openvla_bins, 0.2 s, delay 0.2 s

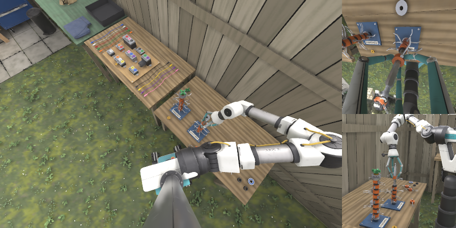R 249 74 963, -29 32 90, 22 94 -26, 34, tips 0 -23 199, 19 11 198, -21 12 199. Base. Camera 1163, -1 -36 -93

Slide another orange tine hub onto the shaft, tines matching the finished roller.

128 129 130 128 128 128 46 128 122 129 135 132 129 121 133 130 128 128 128
